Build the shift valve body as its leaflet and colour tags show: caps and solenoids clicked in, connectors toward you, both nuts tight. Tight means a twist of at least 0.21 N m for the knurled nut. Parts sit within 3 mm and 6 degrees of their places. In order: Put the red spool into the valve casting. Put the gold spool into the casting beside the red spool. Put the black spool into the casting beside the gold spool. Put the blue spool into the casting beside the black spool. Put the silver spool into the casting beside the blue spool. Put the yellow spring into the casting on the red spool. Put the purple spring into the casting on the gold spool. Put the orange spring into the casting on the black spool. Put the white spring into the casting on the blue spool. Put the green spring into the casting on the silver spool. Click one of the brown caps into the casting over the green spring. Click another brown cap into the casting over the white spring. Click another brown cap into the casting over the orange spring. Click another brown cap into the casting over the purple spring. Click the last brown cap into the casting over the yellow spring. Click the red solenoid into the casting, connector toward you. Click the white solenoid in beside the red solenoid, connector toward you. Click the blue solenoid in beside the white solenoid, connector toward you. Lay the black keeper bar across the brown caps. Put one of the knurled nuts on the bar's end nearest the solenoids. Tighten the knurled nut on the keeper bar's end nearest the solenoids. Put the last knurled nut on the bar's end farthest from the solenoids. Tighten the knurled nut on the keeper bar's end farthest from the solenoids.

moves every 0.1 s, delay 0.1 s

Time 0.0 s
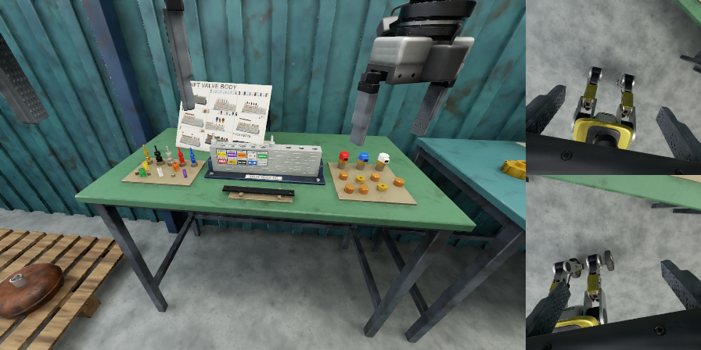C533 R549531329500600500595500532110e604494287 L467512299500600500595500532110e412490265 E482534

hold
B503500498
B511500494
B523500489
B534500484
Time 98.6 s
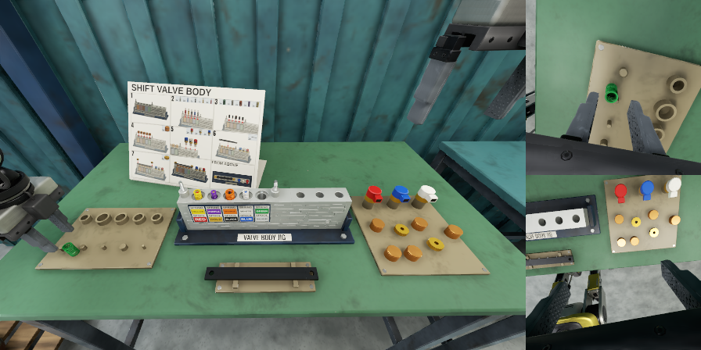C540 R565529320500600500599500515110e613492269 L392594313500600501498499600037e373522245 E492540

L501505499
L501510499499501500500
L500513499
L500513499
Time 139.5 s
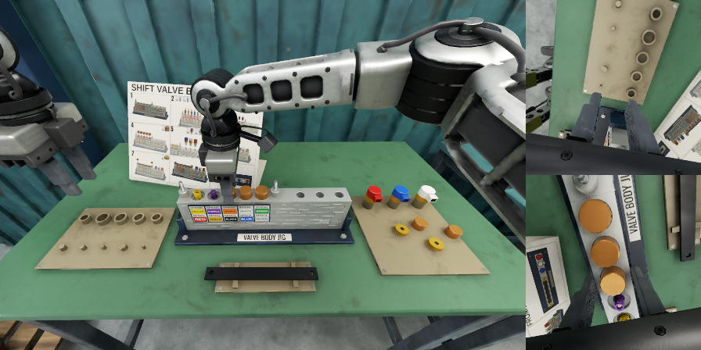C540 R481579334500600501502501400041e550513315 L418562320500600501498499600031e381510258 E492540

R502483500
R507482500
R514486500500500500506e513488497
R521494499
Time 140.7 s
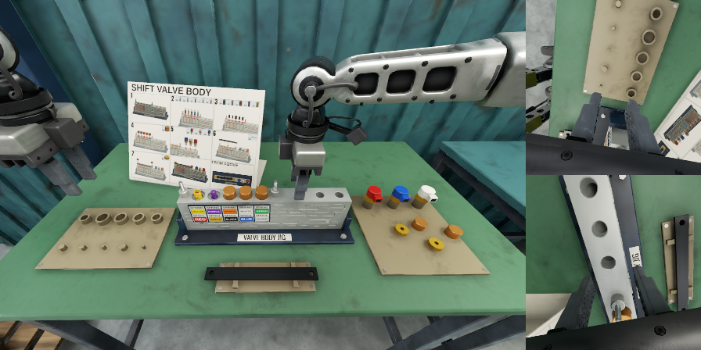C540 R521576334499600501502501400047e585511308 L418562320500600501498499600031e381510258 E492540

R554506498e540506474
R554507499e538509472
R554508499
R554508499
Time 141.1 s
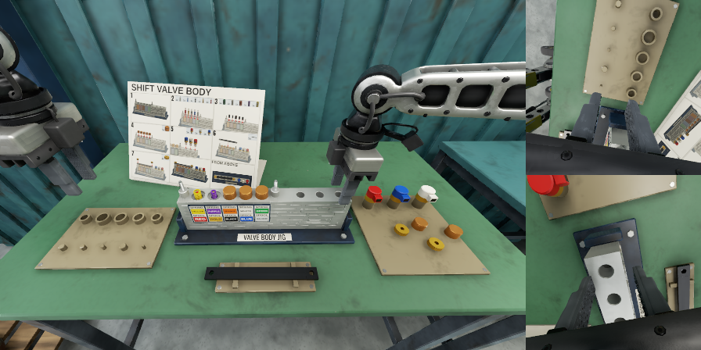C540 R544579333499600501502501400047e603514296 L418562320500600501498499600031e381510258 E492540

R553510499
R553512499
R553513499
R553513499
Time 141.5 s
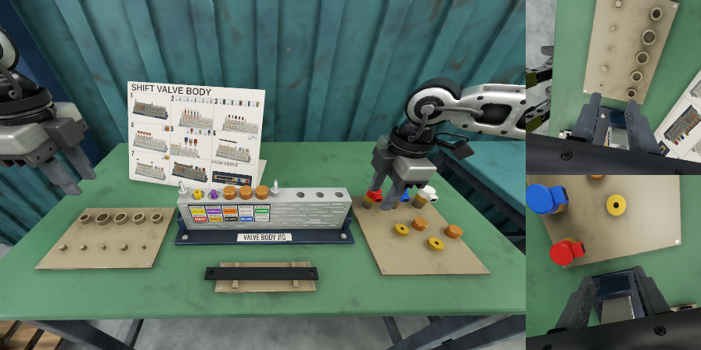C540 R567583333499600500502500400047e617521283 L418562320500600501498499600031e381510258 E492540

R550513499
R546512499
R539513499
R532517499
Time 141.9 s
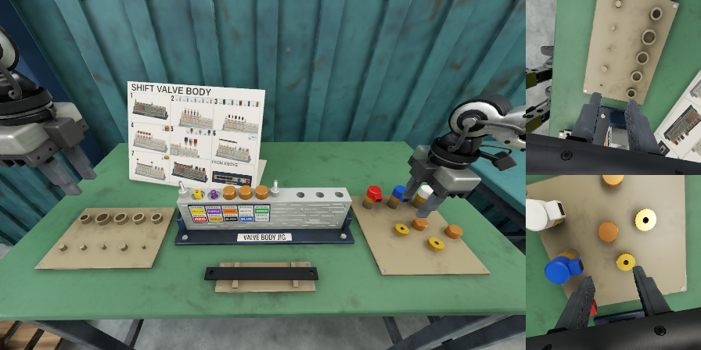C540 R588589333499600500502500400047e623527271 L418562320500600501498499600031e380510258 E492540

R523519500
R514518500
R507512500
hold
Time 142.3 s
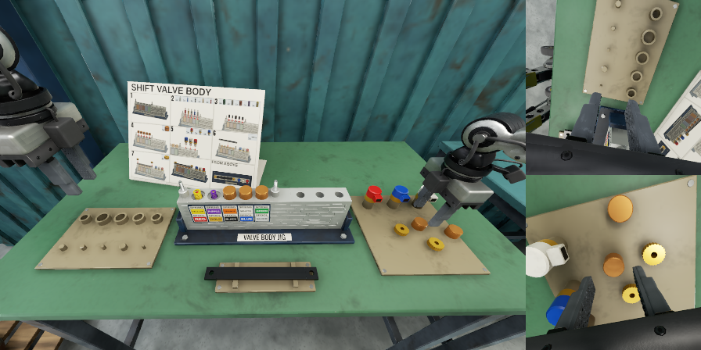C540 R597597332500600500502500400047e625529267 L418562320500600501498499600031e380510258 E492540

hold
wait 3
R499500501
hold
hold
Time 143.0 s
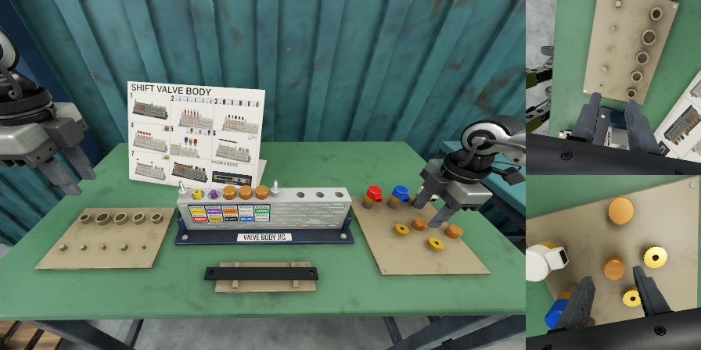C540 R597597333500600500502500400047e625529267 L418562320500600501498499600031e381510258 E492540

hold
R500505499
R501510499
R501513499499500500500
R501513500e497498504
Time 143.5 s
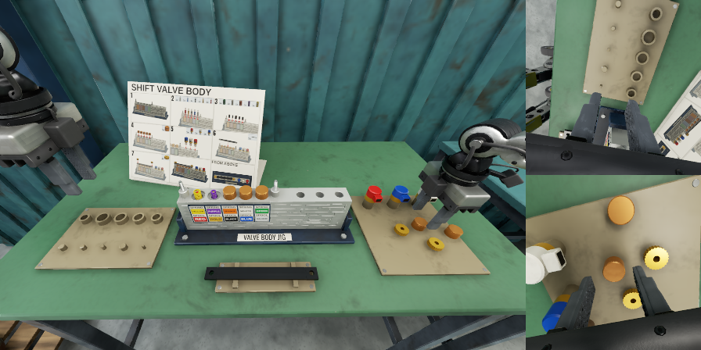C540 R597599332500600500502500400047e625530267 L418562320500600501498499600031e381510258 E492540

R500511500e498497503
R500509500
hold
R500502500
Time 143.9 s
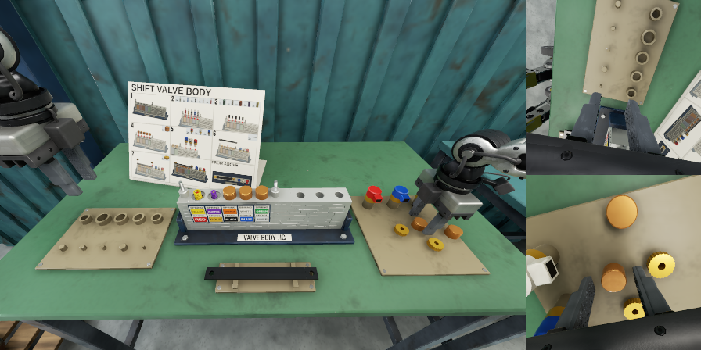C540 R597604332500600500502500400047e625529269 L418562320500600501498499600031e381510258 E492540

hold
R500500500500500499460
R500500500500500499460
R500500500500500500460
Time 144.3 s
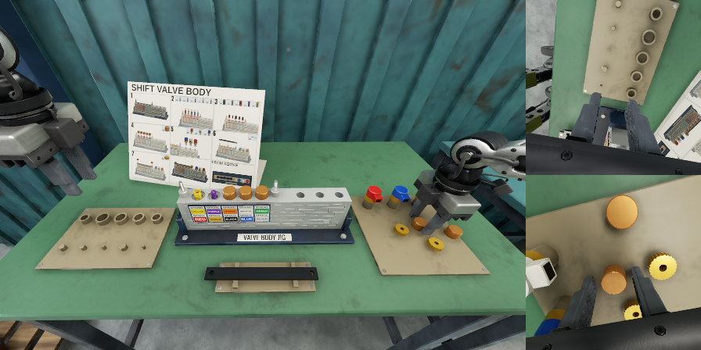C540 R597604332500600500502500400029e624529269 L418562320500600501498499600031e381510258 E492540

R500500500500500500490
R500500500500500500490
R500500500500500500490
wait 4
R499491500
R496482500
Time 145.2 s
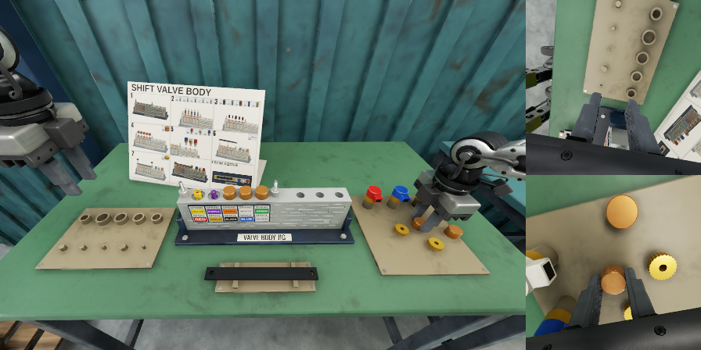C540 R597604332500600500502500400028e624529269 L418562320500600501498499600031e381510258 E492540

R489479500
R481480500
R471480501
R462480501
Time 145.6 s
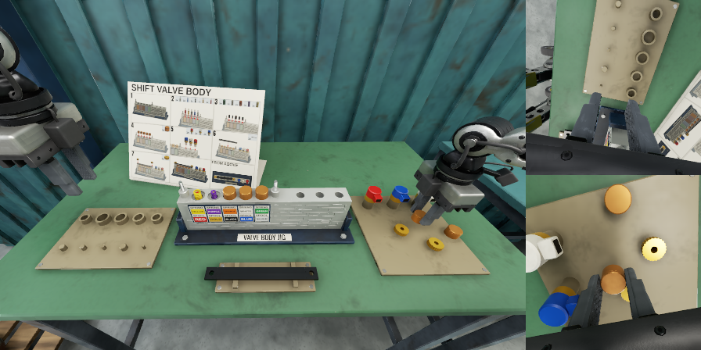C540 R591595332500600500502500400028e624527270 L418562320500600501498499600031e380510258 E492540

R456478501
R452476502e488485523
R450475501e483481527
R450476501
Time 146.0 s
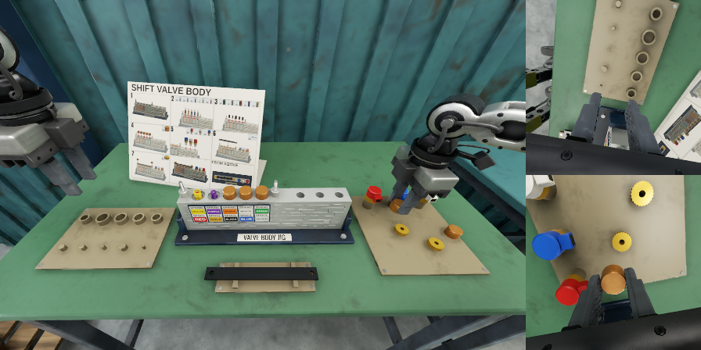C540 R572585333500600500502500400028e618521281 L418562320500600501498499600031e380510258 E492540

R450478501
R449479501
R448481501
R447484502
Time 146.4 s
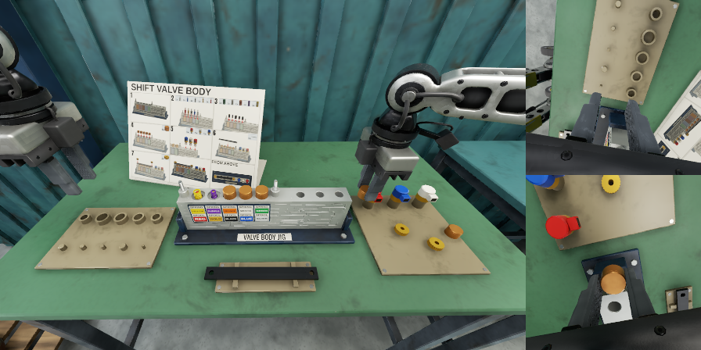C540 R553577333501600500502500400028e610516290 L418561320500600501498499600031e381510258 E492540

R446486502e463483527
R446486502e460483525
R446486501e459486522
R446488501e457489520
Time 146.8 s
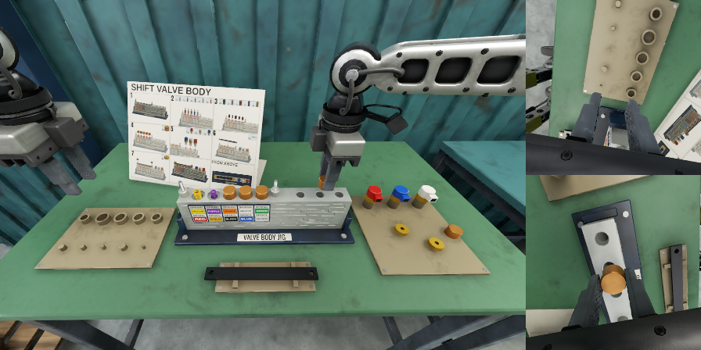C540 R529570334501600500502500400028e594509302 L418562320500600501498499600031e381510258 E492540

R446491501e455491517
R445495502
R445501502
R446506502501501501500
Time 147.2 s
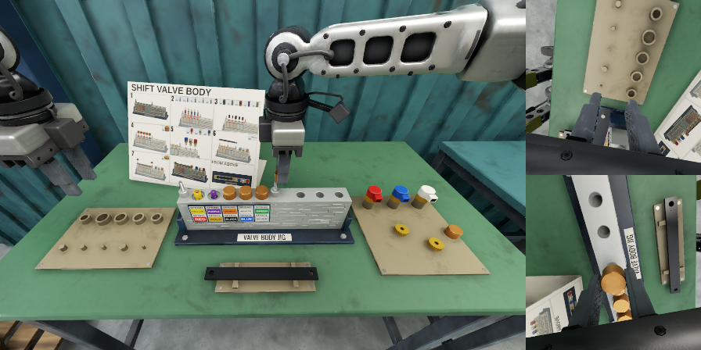C540 R503566334501600499502499400028e567505311 L418562320500600501498499600031e381510258 E492540

R447509501
R449510501
R457510502
R467508502
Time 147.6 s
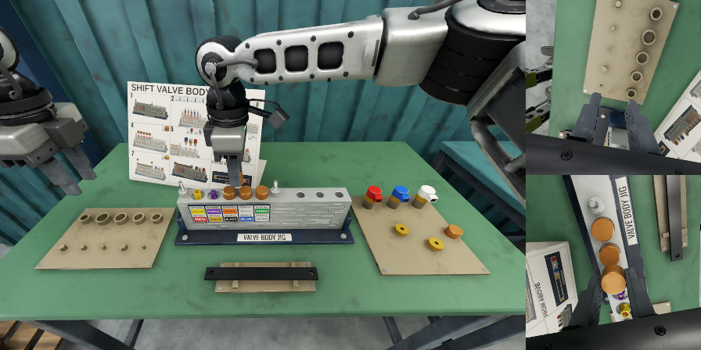C540 R480570334500600500501500400028e547509313 L418562320500600501498499600031e381510258 E492540

R479507502
R488506501
R495504501
hold
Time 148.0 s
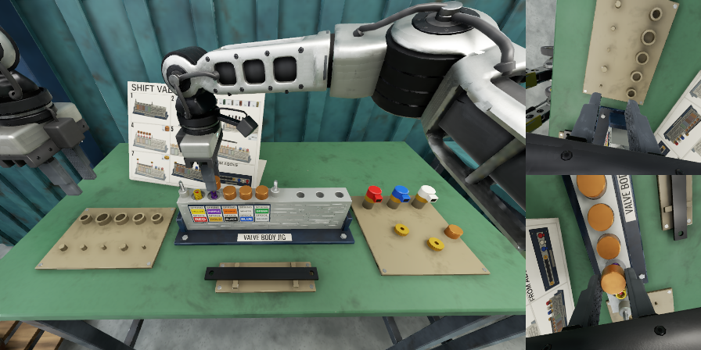C540 R472573334500600500501500400028e541511313 L418562320500600501498499600031e381510258 E492540

R500500500
hold
R500501499
R500504499
R500509499
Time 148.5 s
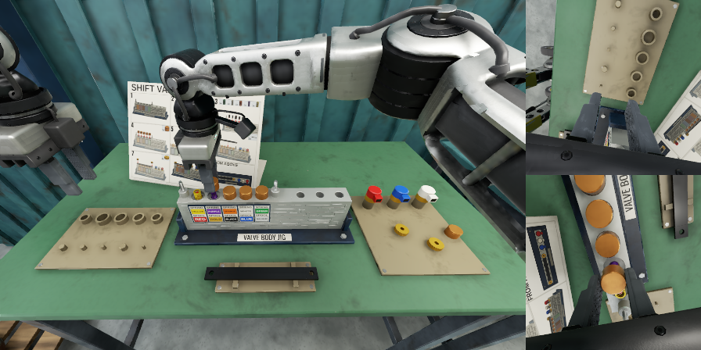C540 R472574334500600500501500400028e540512313 L418562320500600501498499600031e381510258 E492540

R500511499
R500511499
R500509500
R500507500
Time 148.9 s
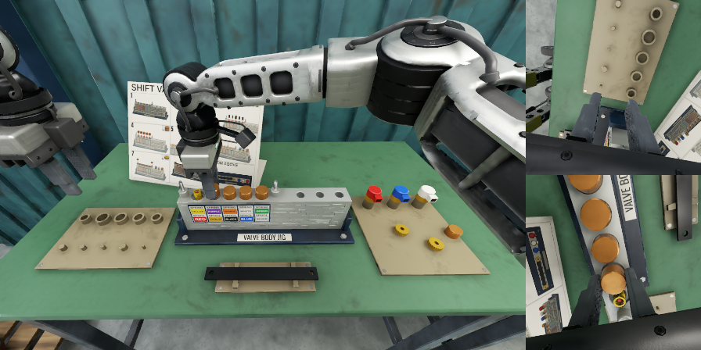C540 R472579334500600500501500400028e540514314 L418562320500600501498499600031e381510258 E492540

R500506500
R500507500
R500509500
R500511500
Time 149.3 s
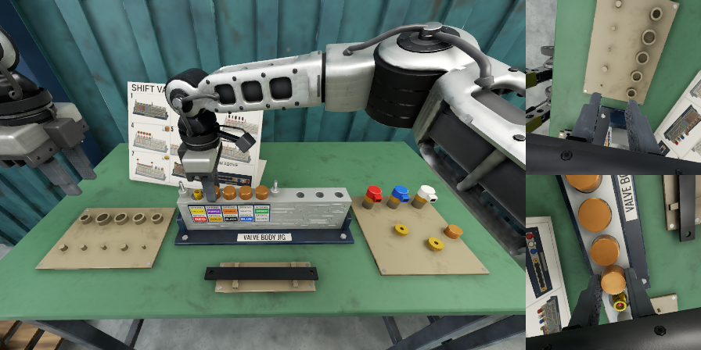C540 R471580334500600501501501400028e540514314 L418562320500600501498499600031e380510258 E492540

hold
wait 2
R501504500499499499500
R501499500
R500498499
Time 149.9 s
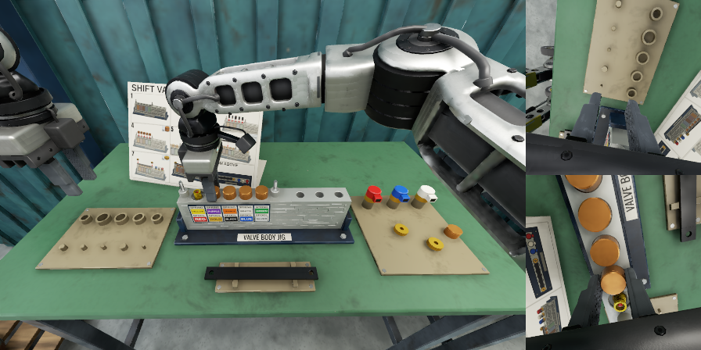C540 R472580334500600500502500400028e540514314 L418562320500600501498499600031e381510258 E492540

hold
hold
hold
R500498500499500500514
R500498500499500500513
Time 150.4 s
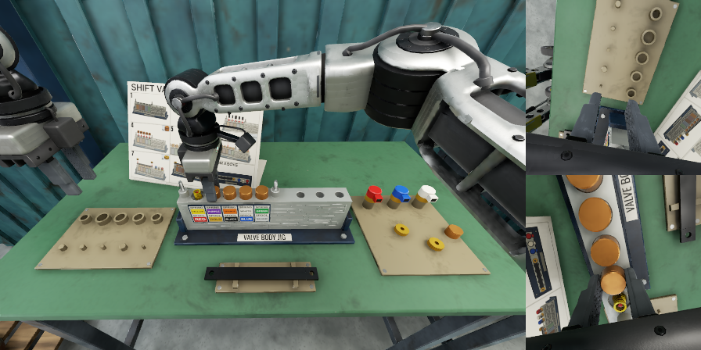C540 R472580334500600500502500400028e540514314 L418562320500600501498499600031e381510258 E492540

hold
hold
R501500500
R501493499
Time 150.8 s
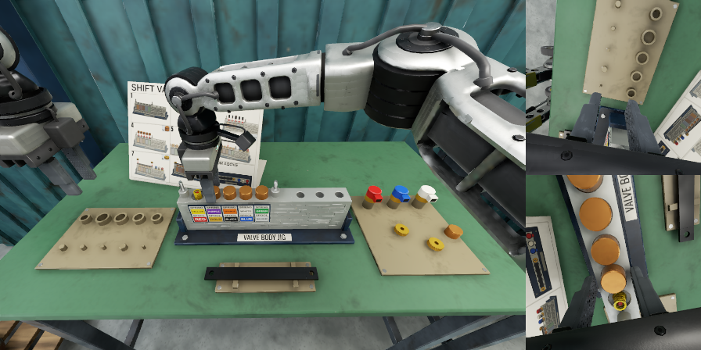C540 R472580334500600499502499400041e540514314 L418562320500600501498499600031e381510258 E492540

R501486500e501489497
R504482500
R509482500500500500506
R517487499
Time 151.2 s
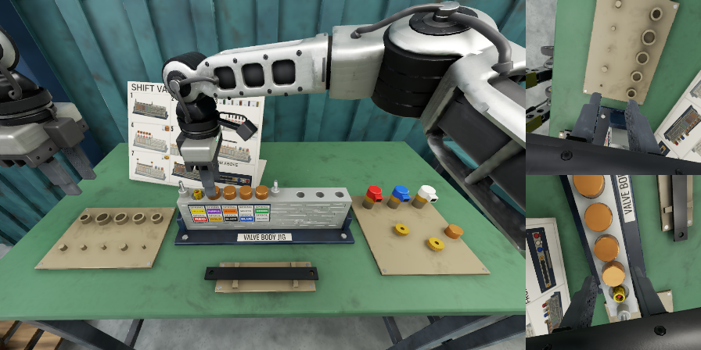C540 R474572334500600500502500400045e542510313 L418562320500600501498499600031e381510258 E492540

R525493499
R535496498
R543496498
R550496497
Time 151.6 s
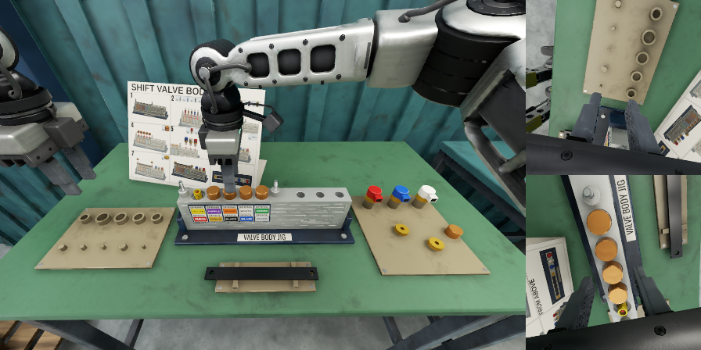C540 R485570333500600500502500400047e552508313 L418562320500600501498499600031e381510258 E492540

R553496497
R553498497
R552501497
R551506497e545502484
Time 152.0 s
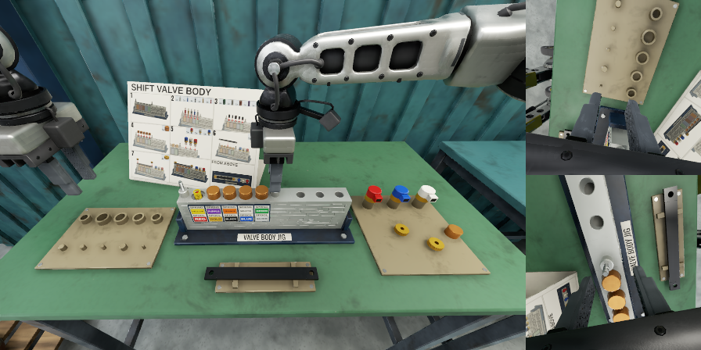C540 R508569332500600500502500400047e574507310 L418562320500600501498499600031e381510258 E492540

R551510497
R552512497
R552513497
R552513497
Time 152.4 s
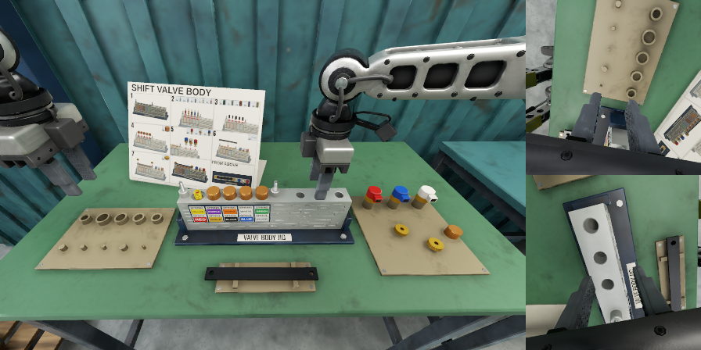C540 R530574331500600500502500400047e593510303 L418562320500600501498499600031e380510258 E492540

R552513497
R552513497e534513469
R552513497e530513468
R552513497e527514467
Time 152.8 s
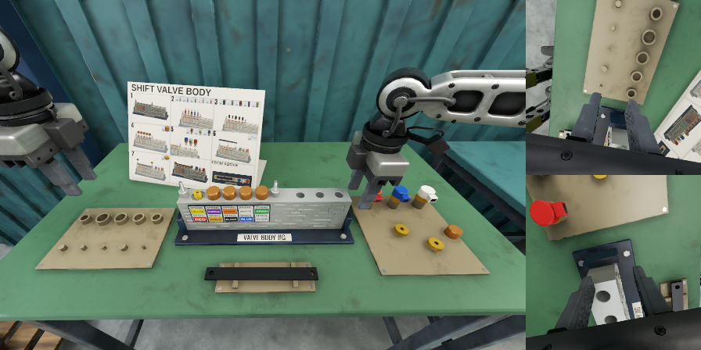C540 R553579330500600499502499400047e610516290 L418562320500600501498499600031e380510258 E492540

R552515497
R552515498
R552515498
R552514497
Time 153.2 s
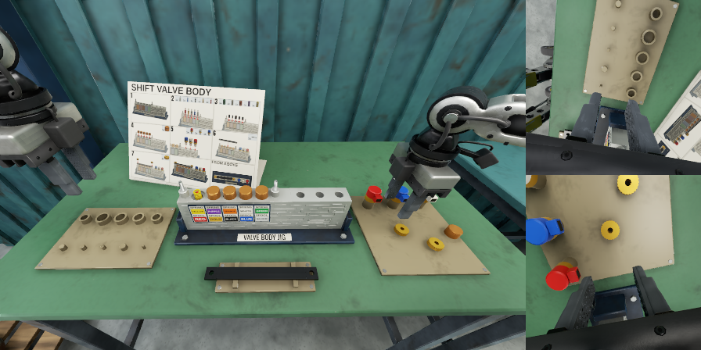C540 R576585329500600499502499400047e621523276 L418562320500600501498499600031e380510258 E492540

R552514497
R551514497
R550514497
R546513498
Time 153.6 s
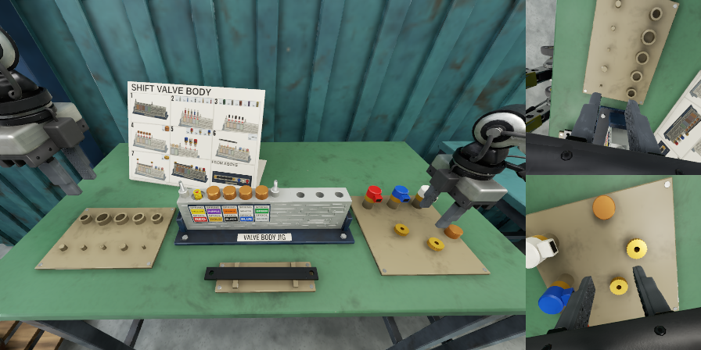C540 R598592328500600499502499400047e626529263 L418562320500600501498499600031e380510258 E492540

R540511498
R529509498
R519506499
R510502500
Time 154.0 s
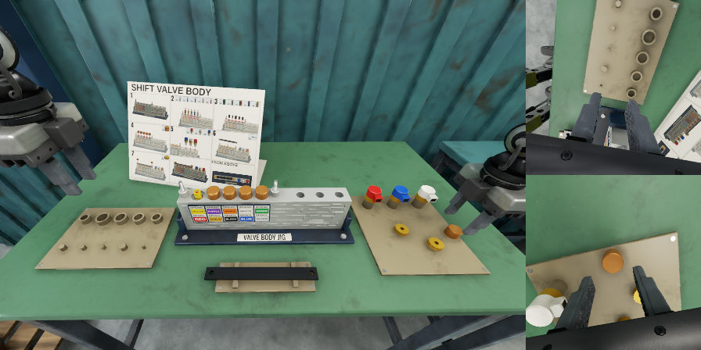C540 R614596327500600499502499400047e628532257 L418562320500600501498499600031e380510258 E492540

hold
R500500500
hold
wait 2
R500506500501500500500
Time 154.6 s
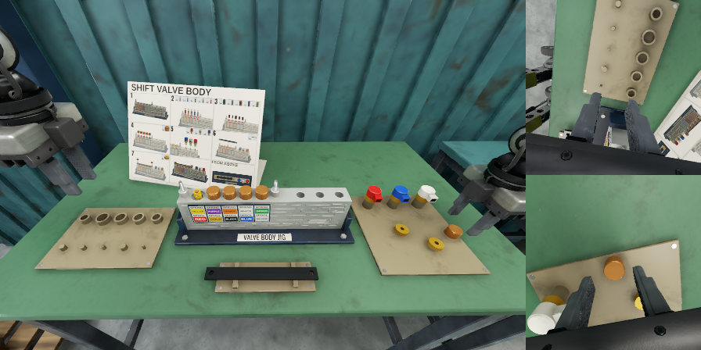C540 R615596327500600499502499400047e628532257 L418562320500600501498499600031e381510258 E492540

R499511499
R499513499
R500513500
R500512500
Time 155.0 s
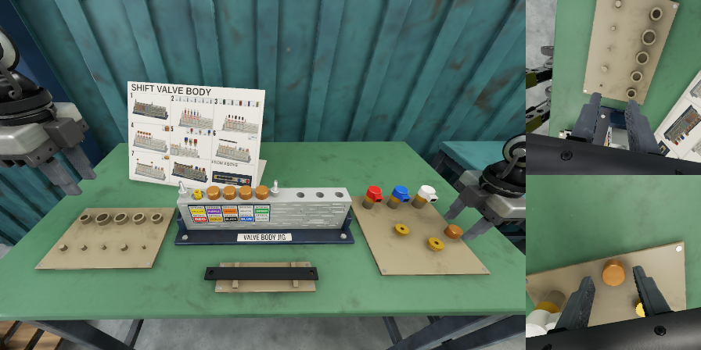C540 R615601327500600500502500400047e628532257 L418562320500600501498499600031e381510258 E492540

R500510500
R500506500
hold
hold
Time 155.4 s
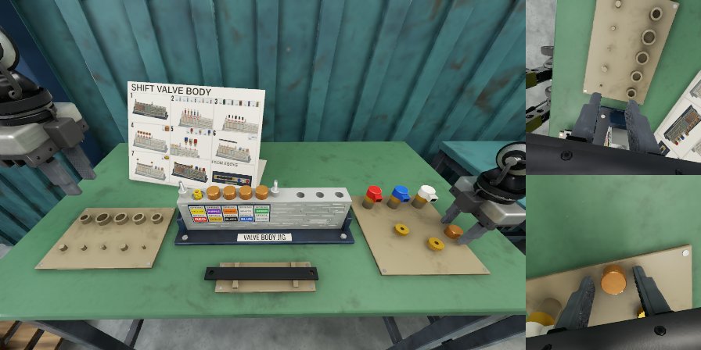C540 R615604327500600500502500400047e628532258 L418562320500600501498499600031e381510258 E492540

R500500500500499500460
R500500500500500500460
R500500500500500500467
hold
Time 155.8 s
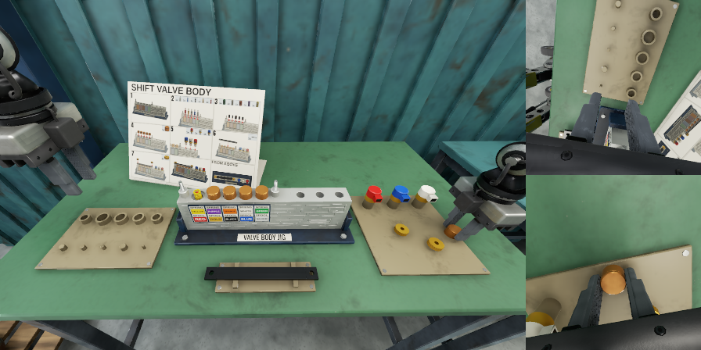C540 R615604327500600500502500400028e628532258 L418562320500600501498499600031e381510258 E492540

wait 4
R498491500
R496482500
R489480501
R480483501
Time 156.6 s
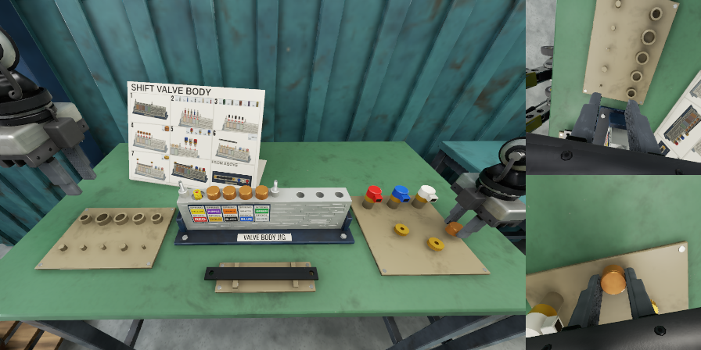C540 R614601327500600500502500400028e628532257 L418562320500600501498499600031e381510258 E492540

R470484502
R461484502
R453483503
R449482503e493487523 Le500500500
